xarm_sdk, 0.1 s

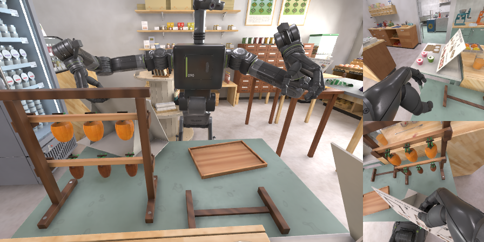R 420 -387 290, -35 69 -63, 80 -12 -59, 0, tips 16 39 124, 22 51 125, 4 51 124, -13 50 122, -27 48 109. L 521 302 342, 36 -35 -86, -71 -71 -1, 51, tips 15 -14 125, 24 -80 125, 6 -80 126, -10 -40 66, -21 -39 59. Base. Camera 1063 -20 491, -90 -7 -43, -8 100 -1
right.set_servo_cartesian([419.9, -386.7, 289.7, -136.8, -30.8, 55.5])
right.set_gripper_position(0)
right.move_thumb(15.6, 39.0, 123.9)
right.move_index(21.6, 51.2, 125.5)
right.move_middle(3.8, 51.2, 124.3)
right.move_ring(-12.9, 49.9, 121.7)
right.move_little(-27.1, 47.8, 108.6)
left.set_servo_cartesian([520.8, 301.9, 342.4, -179.6, -30.1, -45.2])
left.set_gripper_position(452)
left.move_thumb(15.2, -13.7, 124.5)
left.move_index(23.8, -79.6, 125.3)
left.move_middle(5.8, -79.9, 125.5)
left.move_ring(-10.1, -40.4, 65.7)
left.move_little(-21.2, -39.2, 59.4)
base.move(0.0, 0.0, 0.0)

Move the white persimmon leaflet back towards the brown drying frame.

right.set_servo_cartesian([447.7, -349.0, 283.3, -136.7, -30.8, 66.0])
right.move_thumb(20.2, 76.0, 102.3)
right.move_index(18.4, 28.4, 113.5)
right.move_middle(4.3, 45.3, 121.6)
right.move_ring(-11.7, 44.5, 119.1)
right.move_little(-26.6, 47.9, 108.8)
left.set_servo_cartesian([521.2, 302.2, 342.1, -179.7, -30.2, -45.2])
left.set_gripper_position(456)
left.move_thumb(15.2, -13.8, 124.5)
left.move_index(23.8, -79.8, 125.3)
left.move_ring(-10.2, -40.3, 65.7)
left.move_little(-20.9, -39.3, 59.4)
base.move(0.1, -0.1, 0.0)
